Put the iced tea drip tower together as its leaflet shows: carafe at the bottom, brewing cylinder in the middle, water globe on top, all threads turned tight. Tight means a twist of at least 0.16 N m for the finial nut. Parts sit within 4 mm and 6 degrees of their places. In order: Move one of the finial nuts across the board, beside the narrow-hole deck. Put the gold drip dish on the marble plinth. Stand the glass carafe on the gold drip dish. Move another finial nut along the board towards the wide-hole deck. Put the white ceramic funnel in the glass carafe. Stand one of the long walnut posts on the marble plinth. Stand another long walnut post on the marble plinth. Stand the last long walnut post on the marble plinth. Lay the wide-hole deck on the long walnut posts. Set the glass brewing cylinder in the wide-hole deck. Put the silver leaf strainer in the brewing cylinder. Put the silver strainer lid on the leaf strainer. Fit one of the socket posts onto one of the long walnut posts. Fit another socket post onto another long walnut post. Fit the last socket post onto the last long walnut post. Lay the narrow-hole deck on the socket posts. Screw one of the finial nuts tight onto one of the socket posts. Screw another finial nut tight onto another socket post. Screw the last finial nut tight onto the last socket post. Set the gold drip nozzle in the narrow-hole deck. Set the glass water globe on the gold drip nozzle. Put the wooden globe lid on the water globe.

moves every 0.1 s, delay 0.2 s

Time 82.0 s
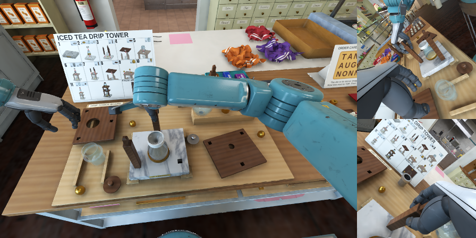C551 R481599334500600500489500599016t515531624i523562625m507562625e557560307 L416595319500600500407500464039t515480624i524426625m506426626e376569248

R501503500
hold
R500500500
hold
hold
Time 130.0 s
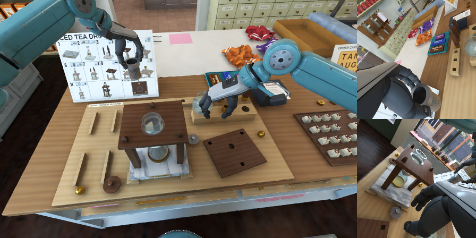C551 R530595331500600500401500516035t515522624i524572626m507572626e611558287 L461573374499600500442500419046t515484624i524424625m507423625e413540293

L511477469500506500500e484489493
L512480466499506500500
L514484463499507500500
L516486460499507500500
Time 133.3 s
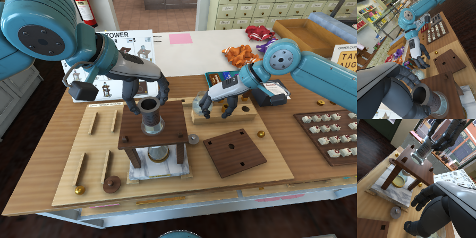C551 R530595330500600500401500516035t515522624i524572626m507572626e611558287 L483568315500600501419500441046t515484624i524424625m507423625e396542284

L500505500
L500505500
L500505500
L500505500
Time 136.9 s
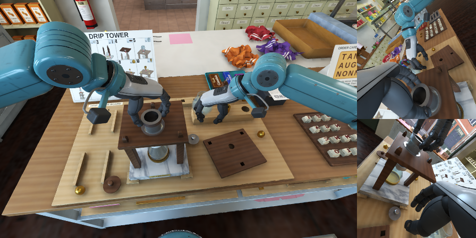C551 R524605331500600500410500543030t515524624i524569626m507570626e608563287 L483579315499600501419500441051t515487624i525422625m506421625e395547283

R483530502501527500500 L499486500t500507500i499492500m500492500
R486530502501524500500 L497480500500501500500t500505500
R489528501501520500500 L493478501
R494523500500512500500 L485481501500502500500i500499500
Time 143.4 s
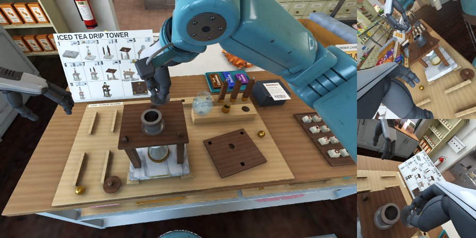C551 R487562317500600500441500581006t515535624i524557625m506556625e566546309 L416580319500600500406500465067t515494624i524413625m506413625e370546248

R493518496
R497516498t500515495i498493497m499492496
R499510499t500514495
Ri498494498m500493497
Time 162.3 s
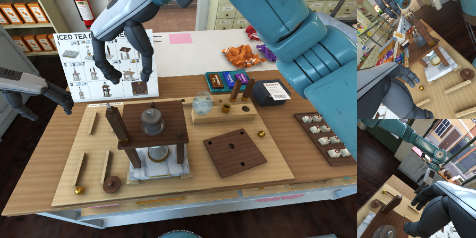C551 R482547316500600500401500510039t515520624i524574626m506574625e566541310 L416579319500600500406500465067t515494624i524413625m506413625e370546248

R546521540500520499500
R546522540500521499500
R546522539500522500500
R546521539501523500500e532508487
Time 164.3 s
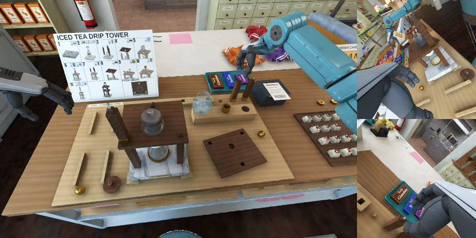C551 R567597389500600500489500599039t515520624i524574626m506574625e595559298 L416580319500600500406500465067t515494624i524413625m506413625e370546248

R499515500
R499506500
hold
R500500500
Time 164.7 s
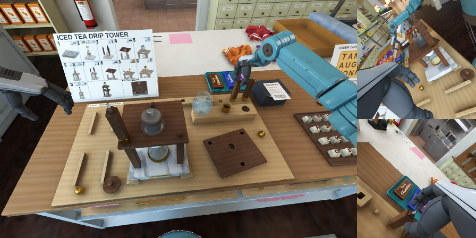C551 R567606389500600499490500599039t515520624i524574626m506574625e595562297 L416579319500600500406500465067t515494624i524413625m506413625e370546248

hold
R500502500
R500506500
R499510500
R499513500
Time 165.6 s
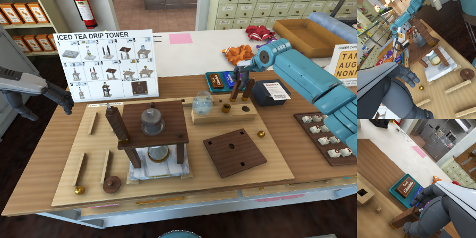C551 R567612389500600499490500599039t515520624i524574626m506574625e594565297 L416579319500600500406500465067t515494624i524413625m506413625e370546248

Rt500512500i500487499m500488500
R500500500t500510500i500493499m500490500
Rt500498500i499499500m500498500
Rt501508497i499495498m500497498
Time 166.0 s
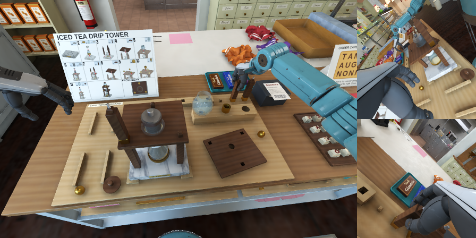C551 R567614389500600500490500599019t515529625i524563626m506563626e593565297 L416579319500600500406500465067t515494624i524413625m506413625e369546248

R500501500500499500500t502518494i498490497m500493496
Rt503526491i498487496m499490495
hold
Rt503525491i498486495m499489495
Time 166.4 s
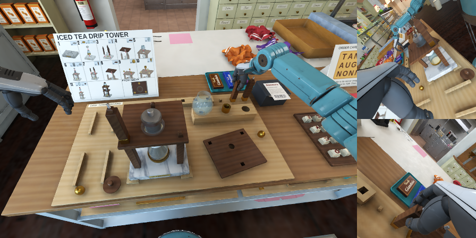C551 R567614389500600500489500599017t515530624i524562625m506562625e593565297 L416579319500600500406500465067t515494624i524413625m506413625e369546248

R500497500
R500491500
R500485500
R500482500
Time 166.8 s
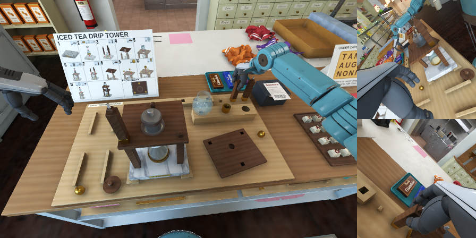C551 R567612389500600500489500599016t515530624i524561625m506562625e594565297 L416579319500600500406500465067t515494624i524413625m506413625e369546248

R499478499500498500500
R497472498500494500500
R494466496500491500500
R491464494500490500500
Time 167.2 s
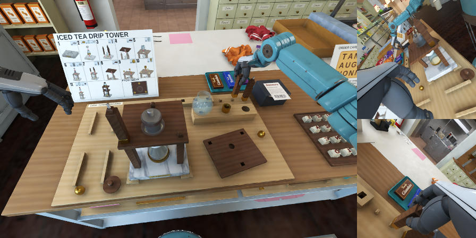C551 R566601389500600500483500599016t515531624i524561625m506562625e595561297 L416579319500600500406500465067t515494624i524413625m506413625e369546248

R485464491500488500500
R480467487500487500500e504486502
R476469484499485500500
R472470482499484500500
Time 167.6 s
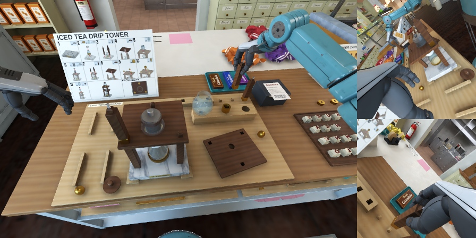C551 R560588385500600500469500595016t515531624i524561625m506562625e597556298 L416579319500600500406500465067t515494624i524413625m506413625e369546248

R467472479500482500500
R463475476500481500500
R458477473499478501500
R453476471499476501500
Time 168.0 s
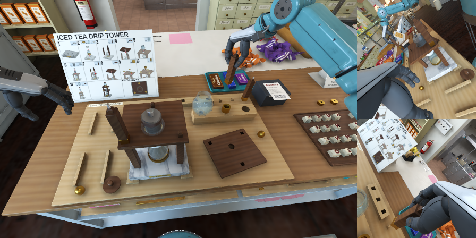C551 R547576376501600500445500584016t515531624i524561625m506562625e596552299 L416580319500600500406500465067t515494624i524413625m506413625e370546248

R451476469500474500500
R450477467500473500500
R450477467499474500500e477488512
R449477468499474500500
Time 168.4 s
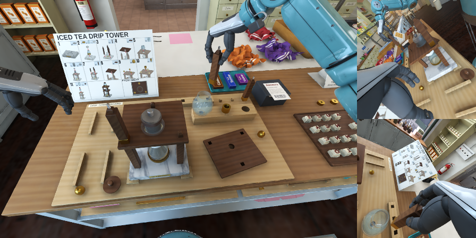C551 R526566363500600501418500557016t515531624i524561625m506562625e590550303 L416580319500600500406500465067t515494624i524413625m506413625e370546248

R449477468499475500500
R449477467499476501500
R452480468500478501500
R455484471500480500500
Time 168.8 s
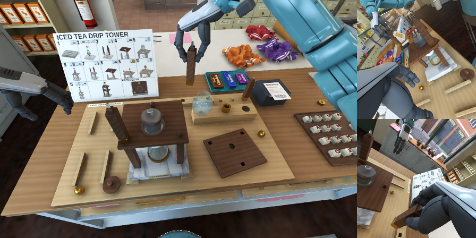C551 R504556349500600500403500523016t515531624i524561625m506562625e576544308 L416579319500600500406500465067t515494624i524413625m506413625e370546248

R460490475500484500500
R466496478499488500500
R474503483499491501500t502525491
R481510488500492501500
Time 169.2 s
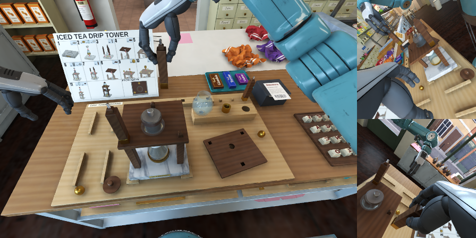C551 R487551338501600500400501499016t515531624i524561625m506562625e562540310 L416579319500600500406500465067t515494624i524413625m506413625e370546248

R488515492500494500500
R494517496500497500500
R498513499
hold
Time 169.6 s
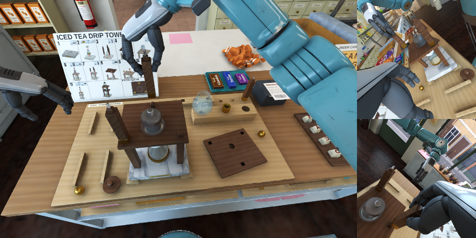C551 R481557334500600500401500490016t514531624i524561625m506562625e558544310 L416579319500600500406500465067t515494624i524413625m506413625e370546248

hold
hold
R500500500
R500501500
R500502500499501499500
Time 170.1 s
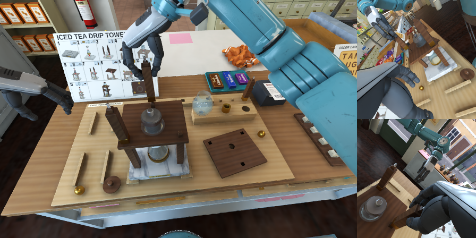C551 R481559334500600500401500490016t514531624i524561625m506562625e559545309 L416579319500600500406500465067t515494624i524413625m506413625e369546248

R500502500499502499500
R500502500
R500503500
R500504500
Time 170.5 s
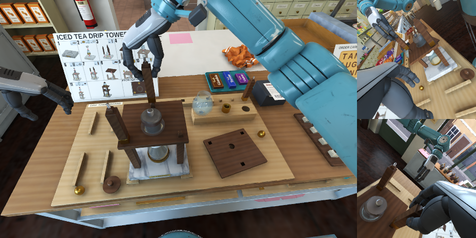C551 R481559334501600499400501492016t514531624i524561625m506562625e559545309 L416579319500600500406500465067t515494624i524413625m506413625e370546248

R500504500
R500503500
R500503500
R500503500
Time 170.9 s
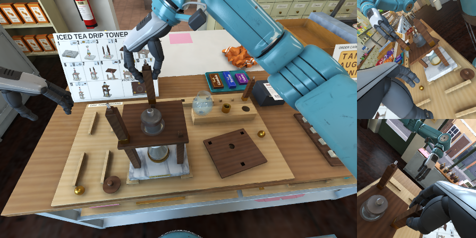C551 R481561334501600499400501492016t514531624i524561625m506562625e559546309 L416579319500600500406500465067t515494624i524413625m506413625e369546248

R500503500e503498500
R500503500
R500503500
R500505500
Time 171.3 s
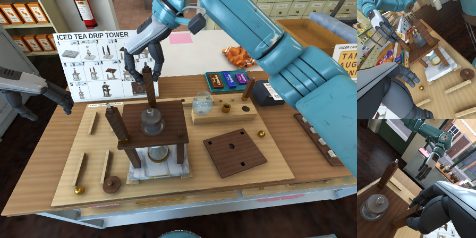C551 R481563334501600499400501492016t514531624i524561625m506562625e560546309 L416579319500600500406500465067t515494624i524413625m506413625e369546248

R500505500
R500505500
R500505500
R501506500
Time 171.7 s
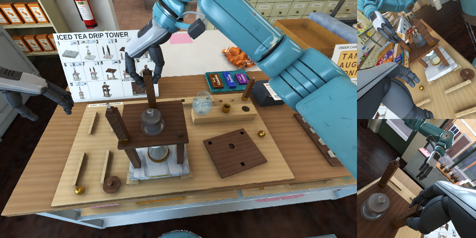C551 R481565334501600499400501492016t514531624i524561625m506562625e560548309 L416579319500600500406500465067t515494624i524413625m506413625e369546248

R501505500
R500503500
R500503500
R500504500
hold
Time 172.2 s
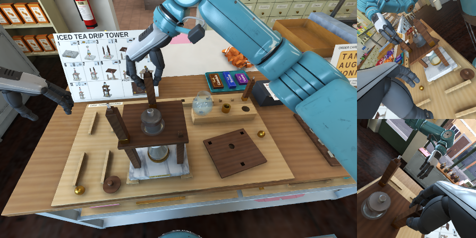C551 R481566334501600499400501492016t514531624i524561625m506562625e561549309 L416579319500600500406500465067t515494624i524413625m506413625e369546248

R500500500
hold
hold
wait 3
Rt502518494i498490497m500493497
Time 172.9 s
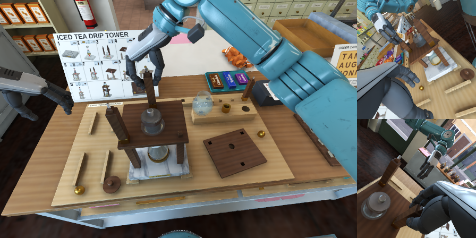C551 R481566334501600499400501492017t514530624i524561625m506563625e560548309 L416579319500600500406500465067t515494624i524413625m506413625e369546248

Rt501505498i499497499m500498499
Rt500499500i500501500m500501500
Rt500499500i500501500m500501500
Rt500499500i500502500m500502500
Rt500498500i500502500m500502500
Rt500494500i500507500m500506500
Rt501493500i500508500m500507500
Rt501496500
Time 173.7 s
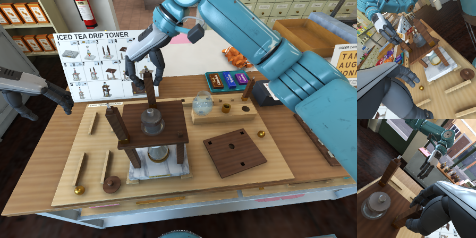C551 R481566334501600499400501492025t514526624i524566626m506567625e560549309 L416579319500600500406500465067t515494624i524413625m506413625e369546248

hold
hold
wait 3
R501498500
R501492500
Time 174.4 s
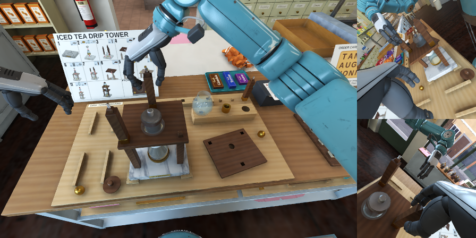C551 R481566334501600499400501492035t515522624i524572625m506572625e560549309 L416579319500600500406500465067t515494624i524413625m506413625e369546248

R500484500
R499472500
R500464501
R502464501500502500500
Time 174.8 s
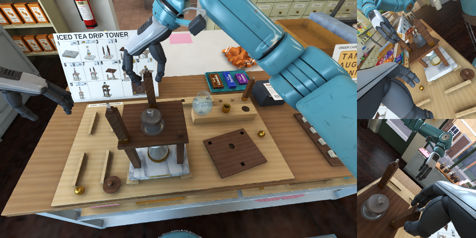C551 R481557334501600499400501492035t515522624i524572625m506572625e559544310 L416579319500600500406500465067t515494624i524413625m506413625e369546248

R505470503500504500500t500498500i500502500m501502500
R512479507500505500500
R520488511500507500500
R528497516500509500500
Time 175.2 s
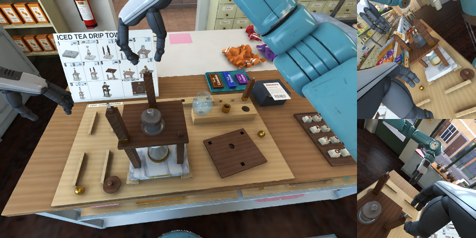C551 R483546335501600499400501496037t515521624i524573626m507573625e559536310 L416579319500600500406500465067t515494624i524413625m506413625e370546248

R534504520500511500500
R541511523500514500500
R546516526500518500500
R549521528500520500500e541512492
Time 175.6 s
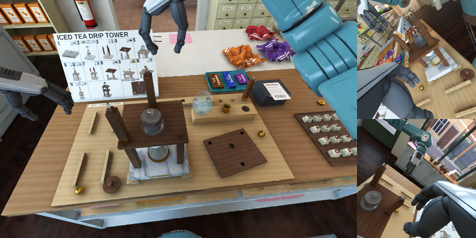C551 R500548345500600499401500516039t515520624i524574626m507574625e570539309 L416579319500600500406500465067t515494624i524413625m506413625e370546248

R550523529500522500500
R551523529501523499500
R551523528500523499500
R550523528500524500500
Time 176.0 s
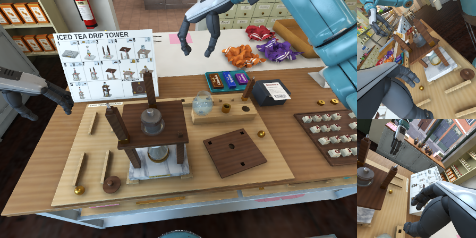C551 R519557356500600499410501544039t515520624i524574626m507574625e586544305 L416579319500600500406500465067t515494624i524413625m506413625e369546248

R551524529501525500500
R551524529501524500500
R550524528500524500500
R550523528500524499500
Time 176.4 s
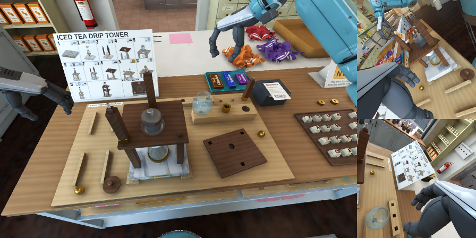C551 R541567368499600499431500573039t515520624i524574626m507574625e597549299 L416579319500600500406500465067t515494624i524413625m506413625e369546248

R550524529501523499500
R550526528501522499500
R548528527501521499500e504503497
R544529525501519500500
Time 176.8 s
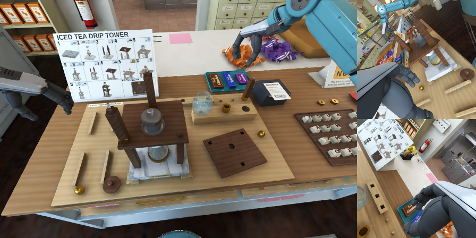C551 R565579381499600499464501593039t515520624i524574626m507574625e601552296 L416579319500600500406500465067t515494624i524413625m506413625e369546248

R539531522501516500500
R529532517500513499500
R519532512500510499500
R509533506501506499500
